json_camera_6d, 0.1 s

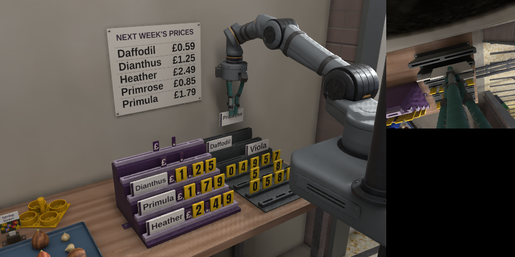R 157 -68 1390, 1 92 38, 48 -34 81, 11. Base. Camera 623, -2 -93 -36
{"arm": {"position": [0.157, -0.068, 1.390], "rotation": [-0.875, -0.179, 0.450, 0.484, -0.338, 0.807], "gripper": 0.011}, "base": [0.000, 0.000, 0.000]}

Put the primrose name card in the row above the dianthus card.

{"arm": {"position": [0.125, -0.065, 1.348], "rotation": [-0.875, -0.176, 0.451, 0.484, -0.332, 0.810], "gripper": 0.000}, "base": [0.000, 0.000, 0.000]}
